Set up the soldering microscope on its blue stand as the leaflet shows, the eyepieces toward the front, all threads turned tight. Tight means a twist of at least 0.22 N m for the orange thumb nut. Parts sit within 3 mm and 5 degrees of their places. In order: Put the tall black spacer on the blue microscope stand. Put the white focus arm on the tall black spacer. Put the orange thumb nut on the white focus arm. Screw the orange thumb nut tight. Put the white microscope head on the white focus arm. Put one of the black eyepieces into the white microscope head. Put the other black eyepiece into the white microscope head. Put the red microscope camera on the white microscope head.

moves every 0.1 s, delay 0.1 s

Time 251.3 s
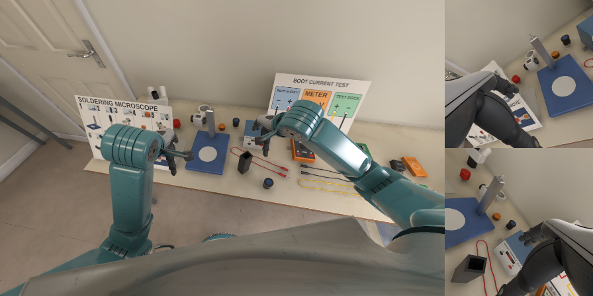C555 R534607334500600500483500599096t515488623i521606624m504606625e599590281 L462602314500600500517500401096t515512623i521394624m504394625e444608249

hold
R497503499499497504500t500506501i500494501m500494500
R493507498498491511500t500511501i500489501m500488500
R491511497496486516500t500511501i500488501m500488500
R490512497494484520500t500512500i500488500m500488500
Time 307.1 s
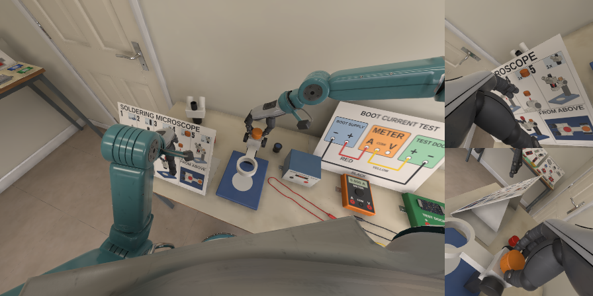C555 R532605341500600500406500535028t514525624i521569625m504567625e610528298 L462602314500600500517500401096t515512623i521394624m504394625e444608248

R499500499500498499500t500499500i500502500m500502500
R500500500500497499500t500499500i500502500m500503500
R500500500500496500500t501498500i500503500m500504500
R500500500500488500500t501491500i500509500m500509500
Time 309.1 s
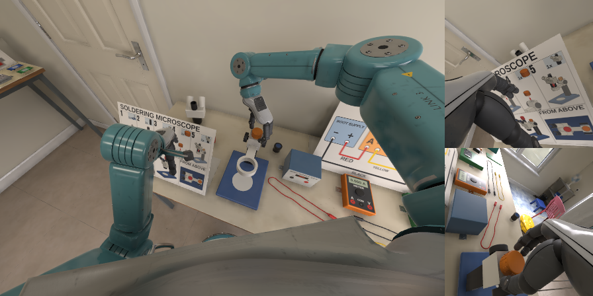C555 R532604340499600500548500412050t515514624i521579625m504579625e567537318 L462601313500600500517500401096t515512623i521394624m504394625e444608249

hold
hold
R500500500500501500500
Rt500506500i500494500m500495500
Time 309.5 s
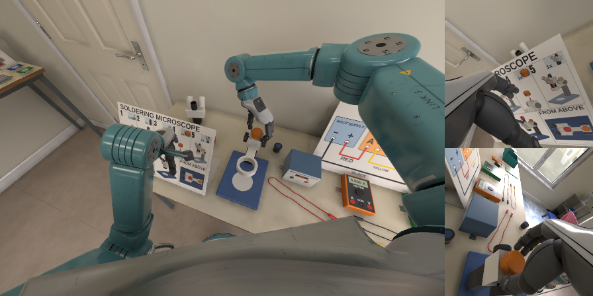C555 R532604340500600501564501423050t515514624i521579625m504579625e566537318 L462601313500600500517500401096t515512623i521394624m504394625e444608249

R501500500499501500500t500511500i500489500m500489500
R501500500499502500500t500512500i500488500m500488500
Rt500504500i500496500m500496500
R500500500500513500500t500507499i499495499
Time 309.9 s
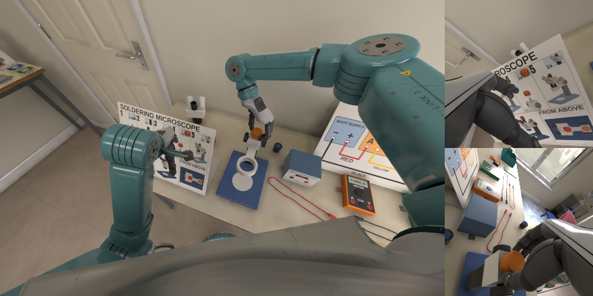C555 R532604340500600500563500422033t515522625i521570626m504570625e566537318 L462601313500600500517500401096t515512623i521394624m504394625e444608249

R500500500500532500500t502518495i499489496m500497498e508503499
R500501500500546500500t503528491i499482494m501493497
R501500500500551500500
R501500499500552500500t504527491i499481494m500492498e532503494
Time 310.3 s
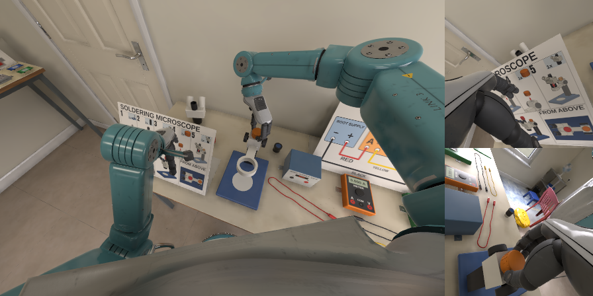C555 R532605341500600500529500404028t514525624i521569625m504568624e570539317 L462602313500600500517500401096t515512623i521394624m504394625e444608248

R501500499500552500500
R500500499500552500500
R500500499500551501500t506527491m501493498e544497484
R500500499500551501500
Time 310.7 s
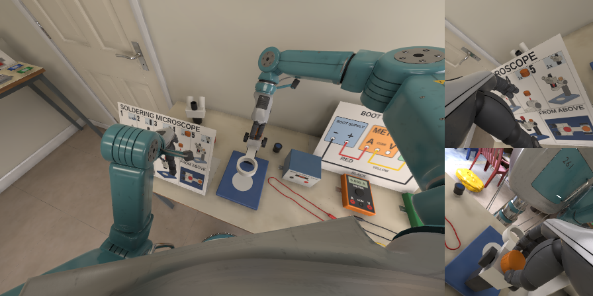C555 R532605341501600500456500410027t513526624i521569625m503567624e584540314 L462602314500600500517500401096t515512623i521394624m504394625e444608248

R500500499500552500500
R500500499500552500500e542493475
R501500499500552501500
R500500499500548501500e530485477
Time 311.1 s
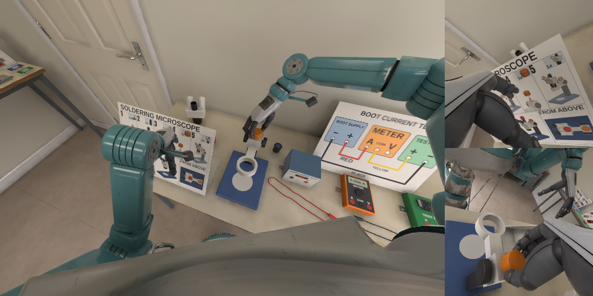C555 R532605341501600500407501463028t514525624i521569625m504567624e601538306 L462602314500600500517500401096t515512623i521394624m504394625e444608248

R500500499500542500500
R500500499501538500500
R500500499501527501500
R500499499500512501500
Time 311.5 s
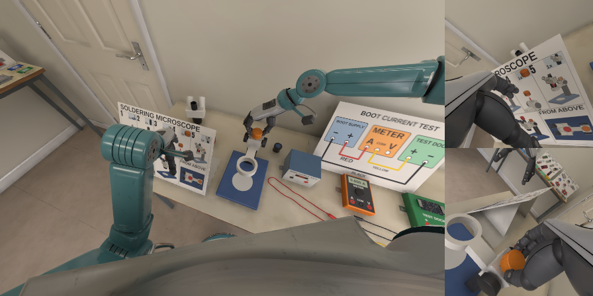C555 R532605341501600500403501525027t515526624i521569625m504567624e610531299 L462602314500600500517500401096t515512623i521394624m504394625e444608248

hold
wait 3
Rt504519495i499486497m500495499
R499500499500499500500t501506499i500496499m500499500
Rt500499500i500501500m500501500
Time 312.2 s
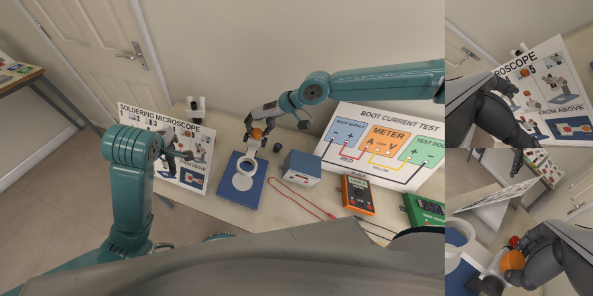C555 R532605340500600500406500535028t514526624i521569625m504568624e611530298 L462602313500600500517500401096t515512623i521394624m504394625e444608248

R500500500500498500500t500499500i500501500m500501500
R500500500500497500500t500499500i500502500m500502500
R500500500500494499500t500498500i500502500m500503500
R500500500500482499500t500493500i500506500m500507500
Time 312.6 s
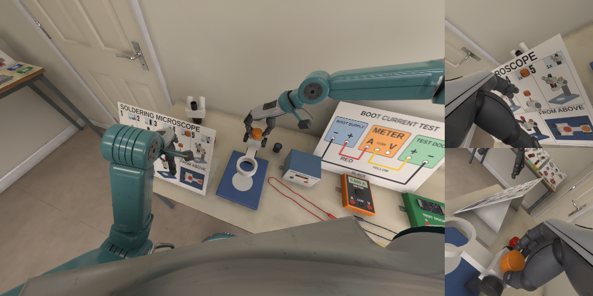C555 R532605341500600500405500532032t514523624i521571625m504569625e611530298 L462602314500600500517500401096t515512623i521394624m504394625e444608248

R500500500500468500500t501490500i500509500m500510500
R500500500500458500500t501492500i500507500m500507500
R500500500500453500500t501496500i500503500
R499500500500450500500e467511524
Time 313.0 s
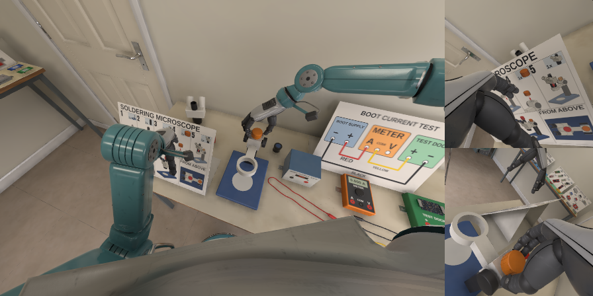C555 R532605340501600500400501493049t515515624i521579625m504578625e607536301 L462602314500600500517500401096t515512623i521394624m504394625e444608248

R499500500500449500500
R499500501500448500500m500501501e457505523
R500501500500448499500
R500500500501449499500e455500518
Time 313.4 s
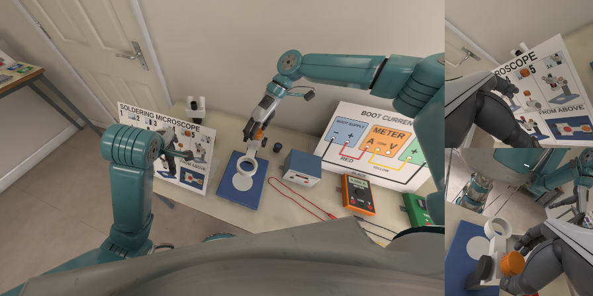C555 R532605340499600500430499429051t515513624i521579625m504579625e593540310 L462601313500600500517500401096t515512623i521394624m504394625e444608249

R500501500501449499500
R501500501501449499500e461498511
R501501501501449499500
R501500501501449498500e471493505
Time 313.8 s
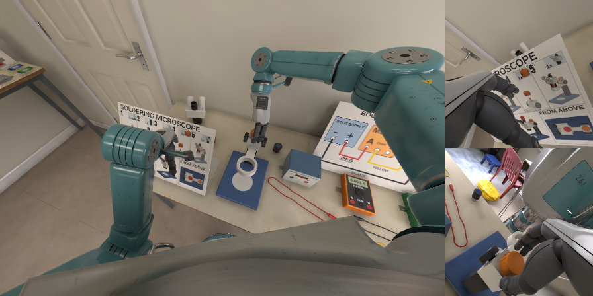C555 R532605340498600500486499401051t515513624i521579625m504580626e576540316 L462602314500600500517500401096t515512623i521394624m504394625e444608248

R500500501501448498500
R500499501501459499500
R500500501501479500500
hold
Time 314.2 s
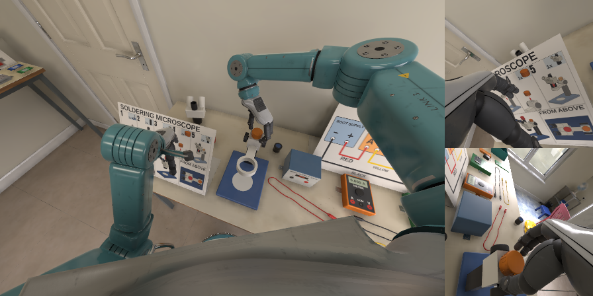C555 R532605340500600499555500417051t515513624i521579625m504580626e567538318 L462602314500600500517500401096t515512623i521394624m504394625e444608249

hold
hold
R500500500500501499500t500503500i500497500m500497500
Rt500509500i500492500m500491500
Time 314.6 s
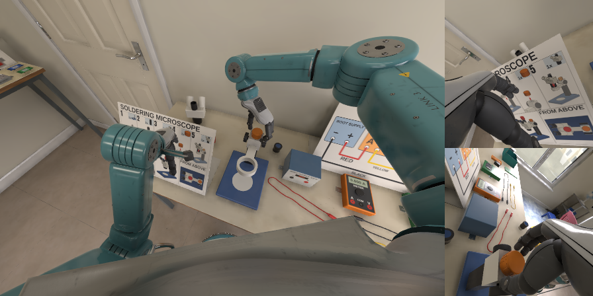C555 R532605340500600500564500423051t515513624i521579625m504580626e567538318 L462602314500600500517500401096t515512623i521394624m504394625e444608248

R500501500500502499500t500512500i500488500m500487500
R500501500500506500500t500512500i500488500m500488500e500499500
R500500500500522500500t500505500i500495500m500494499
R500500501500540500500t500504499i499497499m500499499
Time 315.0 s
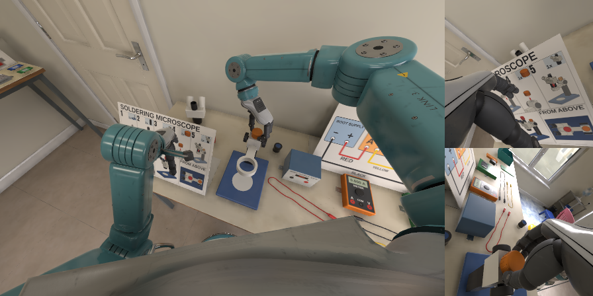C555 R532605340501600500558500418031t515523625i522570626m504568626e566538318 L462602314500600500517500401096t515512623i521394624m504394625e444608249

R500501501500549500500t502515496i499491497m500496497e519504497
R501500500500551500500t503524493i499484495m501493497
R501500500500552500500t504527491i499482494m501491497
R501500500500552501500e541501489
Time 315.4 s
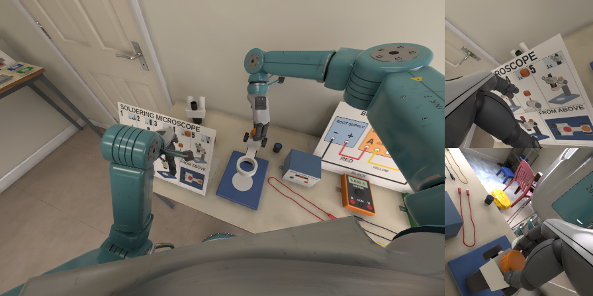C555 R532605340501600500493500400028t513525624i522569625m504567625e573539317 L462602313500600500517500401096t515512623i521394624m504394625e444608248

R501499500500552501500t505527491i499481494m500490497
R501499500500552500500t506527491
R501499500500552500500e546497479
R501499500501552501500
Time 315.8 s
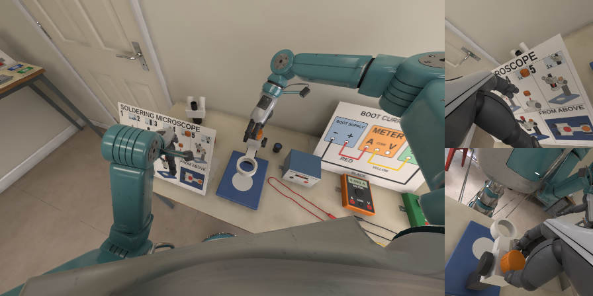C555 R532605341501600499427500432027t514525624i522569625m504567625e591540312 L462602314500600500517500401096t515512623i521394624m504394625e444608248

R501499499501552501500e540489475
R501499499500551501500
R501499499500545501500
R500500499500539500500e514479487
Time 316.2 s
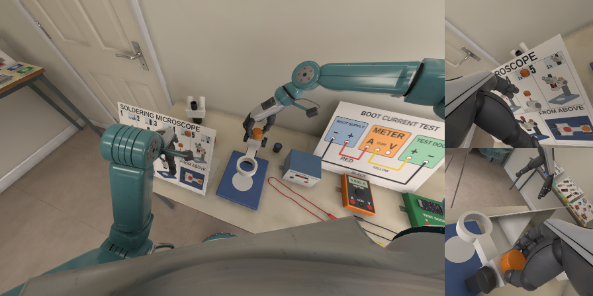C555 R532605341500600499400500498027t514525624i522569625m504567625e607536302 L462601313500600500517500401096t515512623i521394624m504394625e444608249

R500499499500533500500
R500499499501520501500
hold
hold
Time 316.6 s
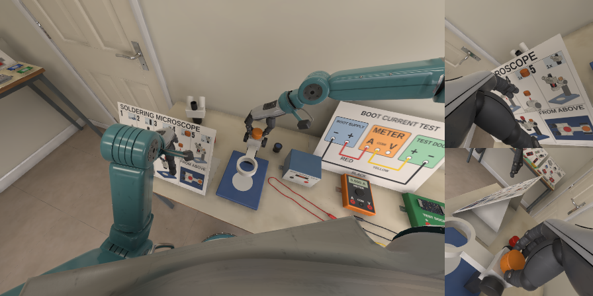C555 R532605341499600500406499535027t514525624i522569625m504566625e611529298 L462601313500600500517500401096t515512623i521394624m504394625e444608249

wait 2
Rt506526491m500492497
Rt503513497i499491498m500496499
R500499499500499499500t500499500i500501500m501500500
R500499499500498499500m500501500
Rt500499500i500501500m500502500
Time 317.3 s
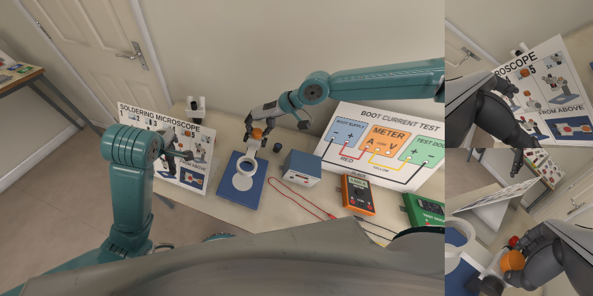C555 R532605341500600500406500534030t514524624i522570625m504568625e611529298 L462601313500600500517500401096t515512623i521394624m504394625e444608248

R500500499499497500500t500499500i500501500m500502500
R500500500500494500500t500497500i500503500m500503500
R500500500500481499500t501491500i500509500m500510500
R500500500500468499500t501491500i499510500m501513499
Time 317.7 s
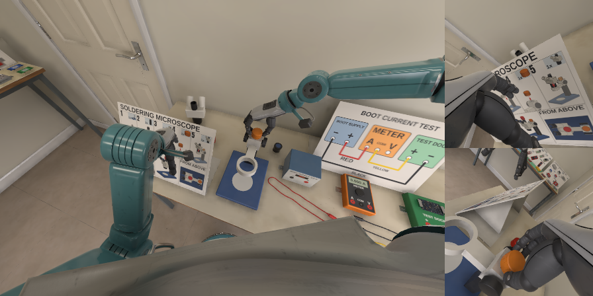C555 R532605341500600500404500527035t514521624i522573625m504571625e610530298 L462601313500600500517500401096t515512623i521394624m504394625e444608249

R499500500500459500500t501494500i499505500m501508500
R500500500500453501500m500502500
R500500500500450500500e468512523
R499500500500449500500m500499500
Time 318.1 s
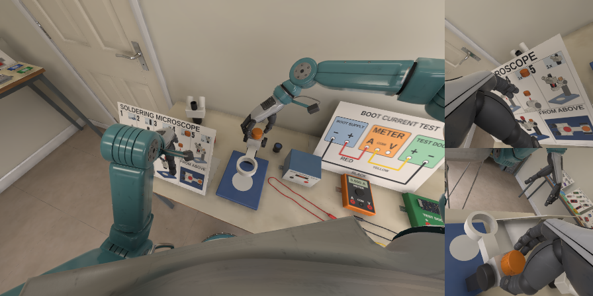C555 R532605340501600500403501476051t515514624i521580625m504581625e605537303 L462601313500600500517500401096t515512623i521394624m504394625e444608249

R499500501500448500500e456504524
R500501501500448499500
R500500501501449499500
R500500500501449499500e458498513
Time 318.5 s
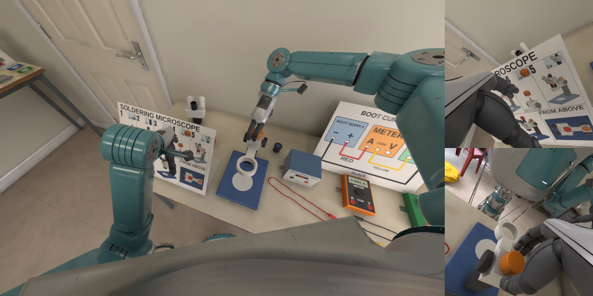C555 R532605340499600500452500412051t515514624i521580625m504580625e588539313 L462601313500600500517500401096t515512623i521394624m504394625e444608249

R501500500501449499500
R501500501501449498500
R501501501501449498500e471494505
R501501501501448499500
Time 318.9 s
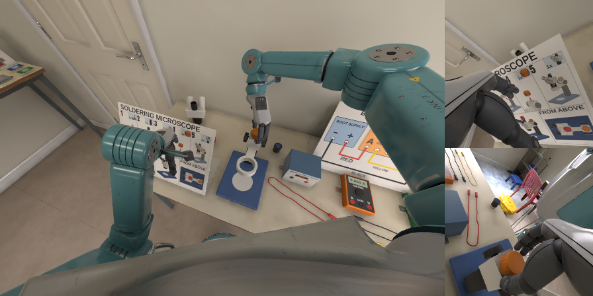C555 R532605340499600499522500402051t515514624i521580625m504580625e573540317 L462602314500600500517500401096t515512623i521394624m504394625e444608248

R501500501501459499500
R500500501501479499500
hold
hold
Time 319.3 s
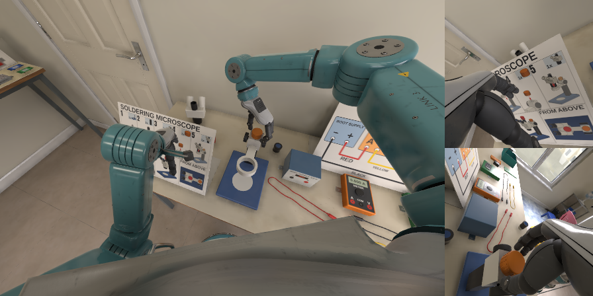C555 R532605340500600500563500423051t515514624i521580625m504580625e567538318 L462602314500600500517500401096t515512623i521394624m504394625e444608249

hold
R500499500500501500500t500503500i500497500m500497500
Rt500508500i500491500m500492500
R500500500500502501500t500512500i500488500m500488500
R500500500500506501500t500511500i500488500m500488500
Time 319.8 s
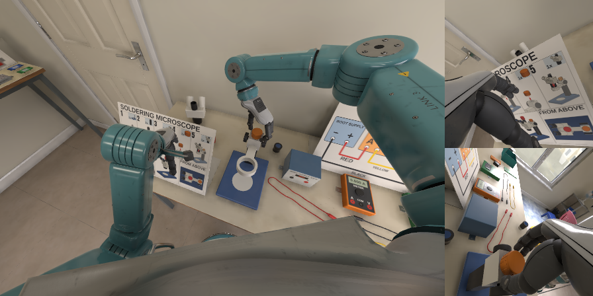C555 R532605341500600500563500422045t515516624i521576626m504577625e566537318 L462602314500600500517500401096t515512623i521394624m504394625e444608248

R500500500500522500500t500508500i500494500m500495500e505500499
R500500500500540500500t500500499i500497500m500500499
R500500500500549500500t501511497i499492497m500497498
R500501500500551500500t503521494i499485495m500493497e527505495
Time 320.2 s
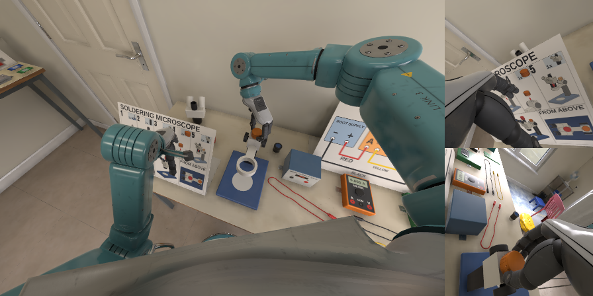C555 R532605340500600501537501407032t514523625i522570626m504569626e569538318 L462602314500600500517500401096t515512623i521394624m504394625e444608249

R500500501500552500500t504529491i499480493m500490497
R500500501500552501500t504527491i499481494
R500500500500552501500t504527491i498480494e544500486
R500500500500551500500i498480494
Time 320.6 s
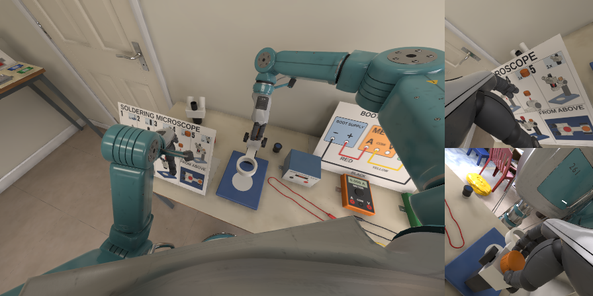C555 R532605341500600501474501404029t514524624i522569625m504568625e582540315 L462602314500600500517500401096t515512623i521394624m504394625e444608248

R500500500500551500500t505527491e543493480
R500500500500552501500
R501500500501552501500
R501500500501550500500e533487476
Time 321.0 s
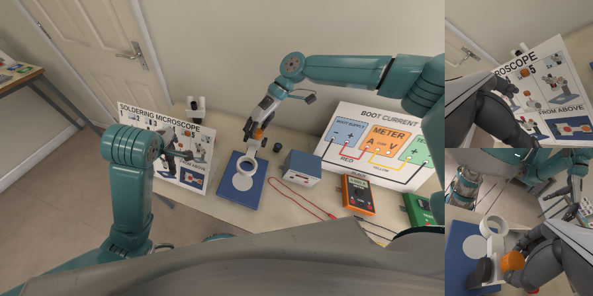C555 R532605340501600500411501455029t514525624i521569625m504568625e600538307 L462601313500600500517500401096t515512623i521394624m504394625e444608249

R500500500500544500500
R500500500500538500500e511478489
R500500500500533500500
R500499499500521500500
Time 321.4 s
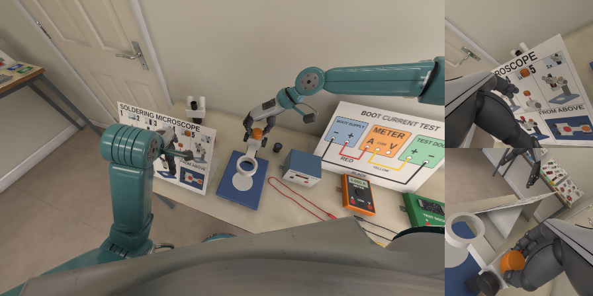C555 R532605341501600500402501517029t515525624i521569626m504568625e609532299 L462601313500600500517500401096t515512623i521394624m504394625e444608249

hold
R500499500500501500500t504524493i499482495
Rt504519495i499485496m501494498
Rt504521494i499483495m501493498
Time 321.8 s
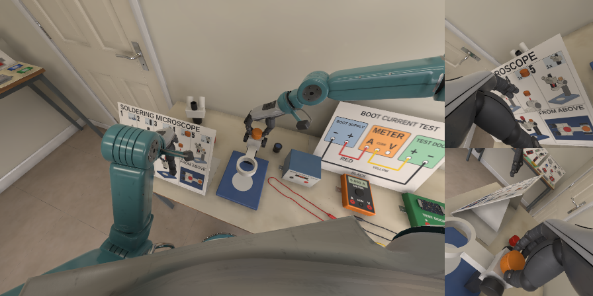C555 R532605340500600500406500535029t514525624i521569626m504568625e610528298 L462602313500600500517500401096t515512623i521394624m504394625e444608248

Rt504519495i499485496m500494498
Rt504522494i499483495m500493498
R500499499t503519495i499485496m500494498
Rt504522494i499483495m501493498
Rt504520495i498484496
Rt504522494i498483495
Rt504525492i498481494m500492497
Rt505528491i499480494m500491497
Rt502514497i500490498m500495499
R500499499500499500500t500499500i501500500m501500500
Ri500501500m501501500
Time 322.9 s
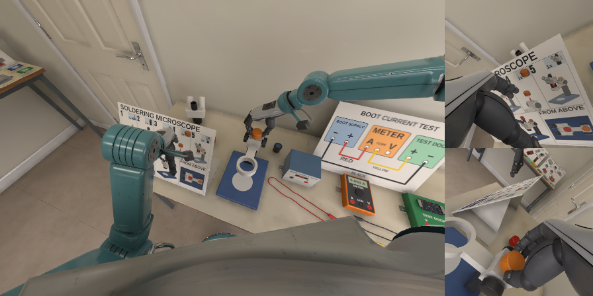C555 R532605340500600500406500535029t515524624i521569626m504568625e610528298 L462602314500600500517500401096t515512623i521394624m504394625e444608248

R500499499500499500500t500498500i500502500m500502500
R500500499500498500500t500498500i499502500m500502500
R500500500500497500500t501498500i500502500m500503500
R501500501500489500500t501492500i500507500m500508500
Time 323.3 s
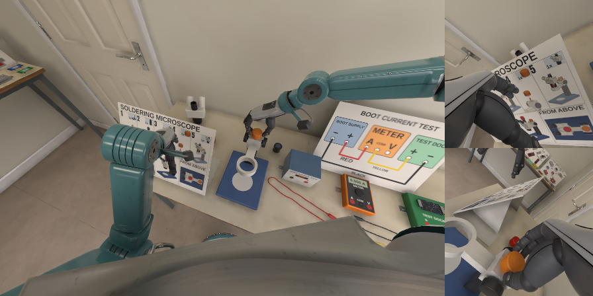C555 R532605340500600500406500533034t514522624i521571626m504570626e610529298 L462602314500600500517500401096t515512623i521394624m504394625e444608248

R501500500500476500500i500508500m500508500
R500500500500466500500
R499500500500458500500t500498500i500502499
R500500501500452500500
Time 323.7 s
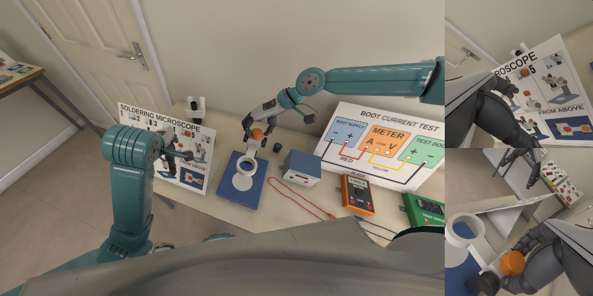C555 R532605340500600500401500511048t515515624i521579626m504578626e609534300 L462602314500600500517500401096t515512623i521394624m504394625e444608248

R500501500500449500500e465509524
R500501500500449500500
R499500500500449499500
R500500500500449499500e455503520
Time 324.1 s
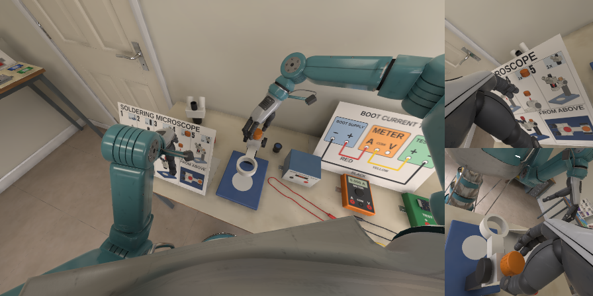C555 R532605340499600500421500438050t515514624i521579625m504579626e596539309 L462602314500600500517500401096t515512623i521394624m504394625e444608248

R500500501501449499500
R500500501501449499500
R500501500501448499500e461497510
R501501501501448499500
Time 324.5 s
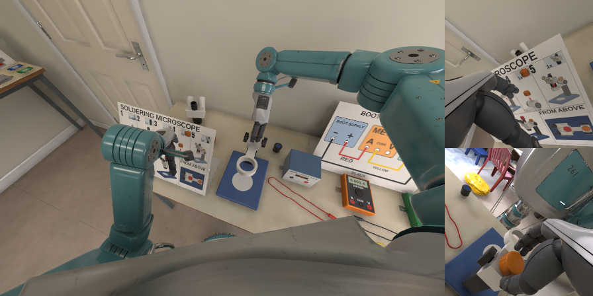C555 R532605340499600500482499402050t515514624i521579625m504579626e578540316 L462602314500600500517500401096t515512623i521394624m504394625e444608248

R501500501501449498500
R501500501501450499500e480491503
R501500501501465499500
R501499501501485499500
